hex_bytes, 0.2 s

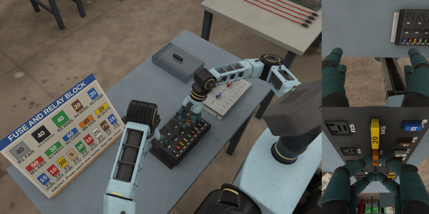R 89 947 581, -30 89 -34, 75 0 -67, 8, tips 18 -11 131, 19 13 132, -19 8 130, -19 -7 130. L -56 773 367, 0 100 0, 66 0 75, 112, tips 19 66 131, 19 -66 131, -19 -66 131, -19 66 131. Base. Camera 1026, -1 82 58, 100 2 0

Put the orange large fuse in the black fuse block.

7C680475B800800800CFF8077C78018008227FB8008398088007C5808800800800800800800000800800800800800800800800800800800800800800800
